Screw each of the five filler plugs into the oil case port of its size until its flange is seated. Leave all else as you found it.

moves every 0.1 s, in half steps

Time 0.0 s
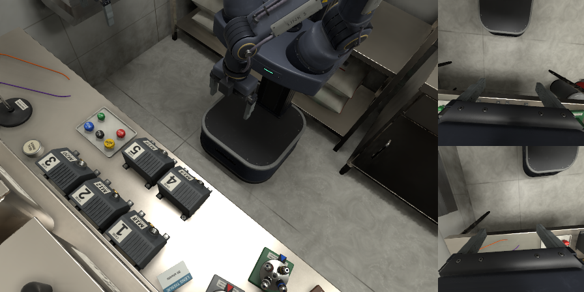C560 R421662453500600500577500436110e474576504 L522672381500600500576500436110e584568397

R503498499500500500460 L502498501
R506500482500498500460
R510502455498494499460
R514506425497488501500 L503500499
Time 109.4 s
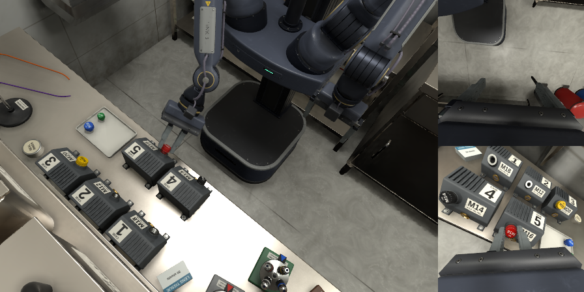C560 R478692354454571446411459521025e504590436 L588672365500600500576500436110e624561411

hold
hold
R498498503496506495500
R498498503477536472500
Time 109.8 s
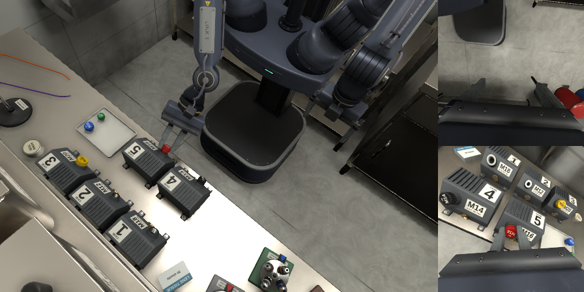C560 R478692354455571446411463526025e503590436 L588672365500600500576500436110e624561411

R498498503456568448500
R499498502446582438500
R499498502446586435500
R499500502446586435500
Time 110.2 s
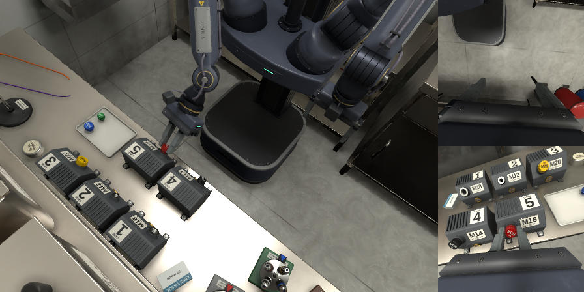C560 R478692354455571446440520577025e498592437 L588672365500600500576500436110e624561411

R499500502444588434500
R499498502444588434500e463516508
R499498502444588434500
R499498502446586435500
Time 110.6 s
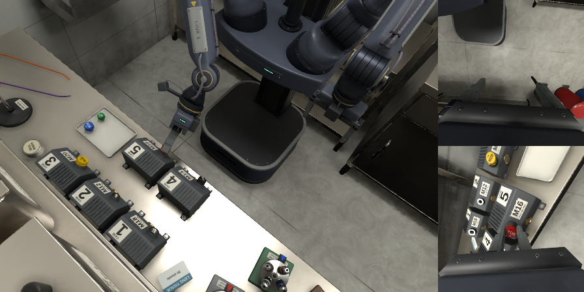C560 R478692354455571446515566574025e490595439 L588672365500600500576500436110e624561411

R499498502444586434500
R500498500444586434500
R500498500444588434500
R500498500444588434500
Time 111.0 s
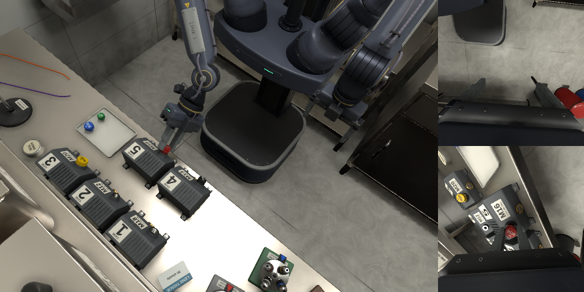C560 R478693354454571446578561514025e484598441 L588672365500600500576500436110e624561411

R500498500446584435500
R500498500446584435500e463530511
R500498500446586435500
R500498500444586434500
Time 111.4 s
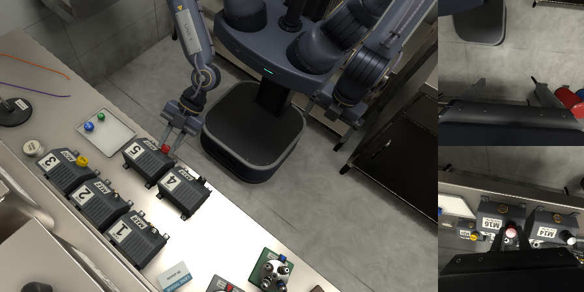C560 R478693354455571446583511445025e477604442 L588672365500600500576500436110e624561411

R499496502444586434500
R497496501444586434500
R497496501446586435500
R497496501446586435500
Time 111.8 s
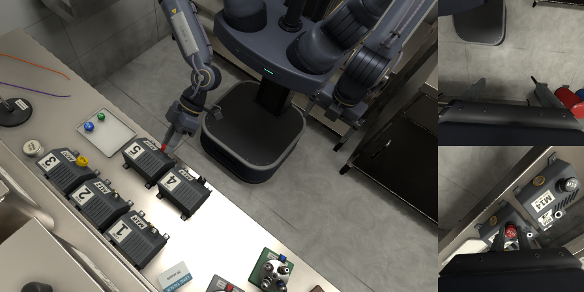C560 R478693354455571446525452416025e471611444 L588672365500600500576500436110e624561411

R497498501448582439500e472542509
R497498501467552462500
R499498502489518487500
hold
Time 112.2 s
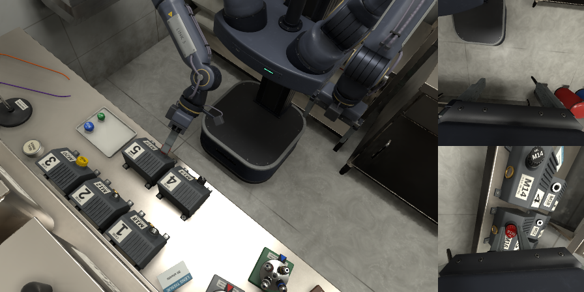C560 R478693354455571446486435426025e467616445 L588672365500600500576500436110e624561411

R499498502500500500500
hold
R498498503502500501510
hold
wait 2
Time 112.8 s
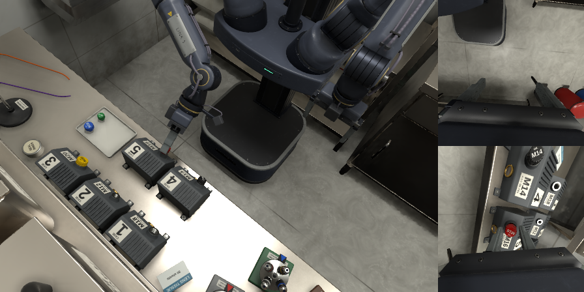C560 R478692354454571446486435426035e467616446 L588672365500600500576500436110e624561411

R502500501504492505500
R502498501523464528500
R502498501544432552500
R502498501553416564500
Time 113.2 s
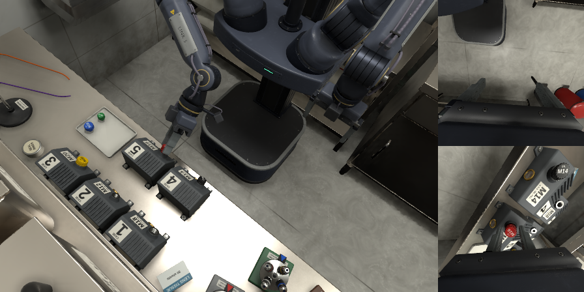C560 R478692354454571446528454416035e470612445 L588672365500600500576500436110e624561411

R501498503554414565500
R501498503556414566500
R501498503556414566500
R499498502555414568500e526476492
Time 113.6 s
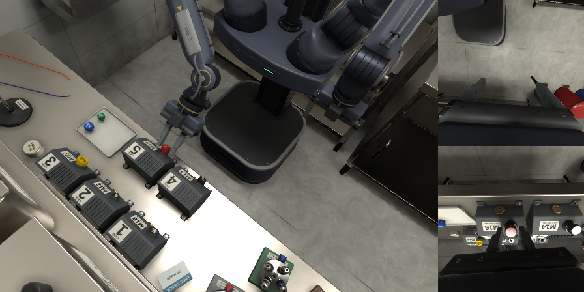C560 R478692354454571446583513446035e477605442 L588672365500600500576500436110e624561411

R501498503554414565500
R501500503554414565500
R501498503556414566500
R501498503554416565500
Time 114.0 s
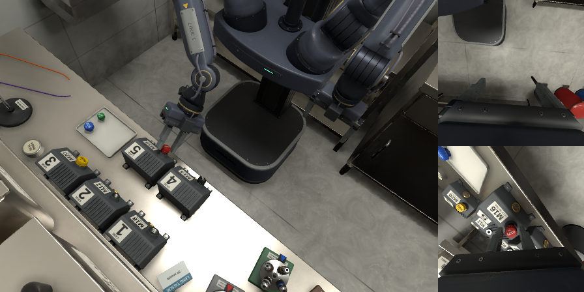C560 R478693354455571446577562517035e483600441 L588672365500600500576500436110e624561411

R499496502555414568500
R499498502555414568500
R501498503556414566500
R501498503554416565500e525488494
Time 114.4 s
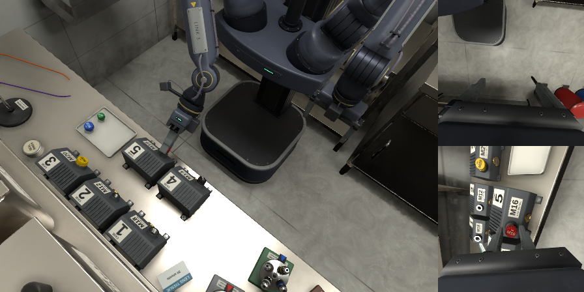C560 R478692354454571446511565575035e490595439 L588672365500600500576500436110e624561411

R501498503556412566500
R501500503554416565500
R499498502554416565500
R501498503554414565500
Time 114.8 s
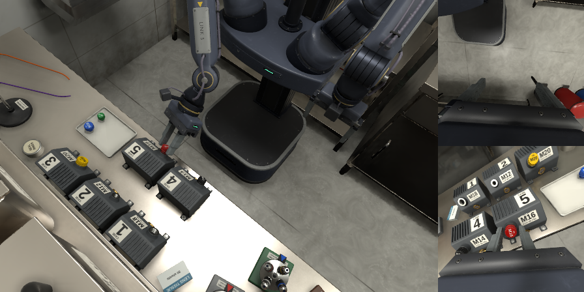C560 R478693354454571446438518576035e496592437 L588672365500600500576500436110e624561411

R499496502555412568500
R501498503554416565500
R501500503552420561466
R499498502531450537500
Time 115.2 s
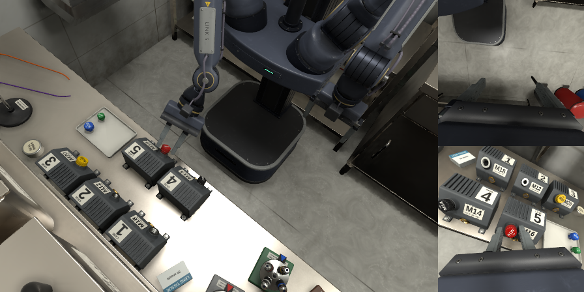C560 R478693354454571446411462525035e503590436 L588672365500600500576500436110e624561411

hold
hold
hold
hold
R499498502495506497500
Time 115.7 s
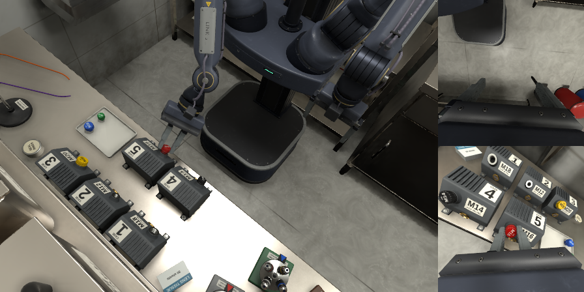C560 R478693354455571446411459521025e504590435 L588672365500600500576500436110e624561411

R499498502476536474500
R499498502456568448500
R499498502447584436500
R499498502446584435500
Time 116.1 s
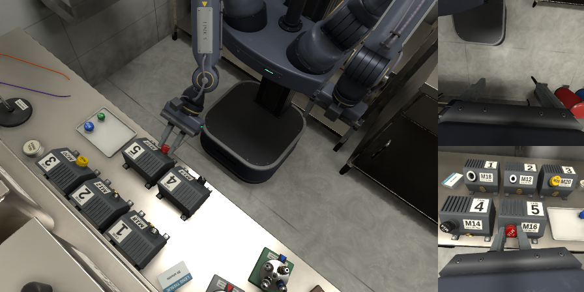C560 R478693354455571446422498562025e500591436 L588672365500600500576500436110e624561411

R499498502446586435500
R499498502446586435500e463516508
R499498502444588434500
R499498502446584435500
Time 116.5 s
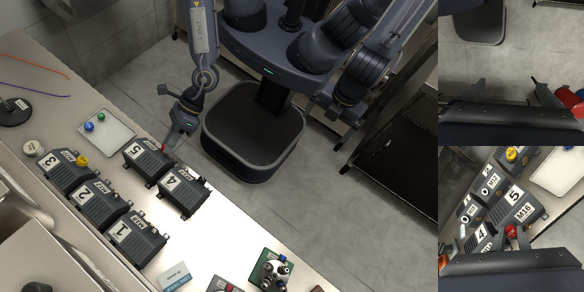C560 R478693354455571446485554583025e492594438 L588672365500600500576500436110e624561412

R499498502446586435500
R499498502446586435500
R499498502446584435500
R499498502444586434500
